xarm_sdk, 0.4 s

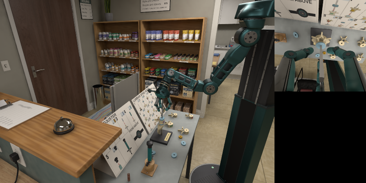R 490 -193 245, 0 0 -100, -93 -35 0, 45, tips 0 -31 152, 27 15 152, -27 15 152. Base. Camera 966 709 780, -29 -88 -37, -95 32 -3
arm.set_servo_cartesian([490.1, -193.3, 245.4, 180.0, 0.1, -69.2])
arm.set_gripper_position(257)
arm.move_thumb(0.0, -30.6, 152.4)
arm.move_index(26.5, 15.3, 152.1)
arm.move_middle(-26.5, 15.3, 152.5)
base.move(0.0, 0.0, 0.0)

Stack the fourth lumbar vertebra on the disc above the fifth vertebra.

arm.set_servo_cartesian([490.6, -193.8, 325.0, 180.0, 0.1, -69.2])
arm.set_gripper_position(264)
arm.move_thumb(0.0, -30.4, 152.3)
arm.move_index(26.9, 15.8, 152.0)
arm.move_middle(-27.3, 16.0, 152.4)
base.move(-0.1, 0.0, 0.0)
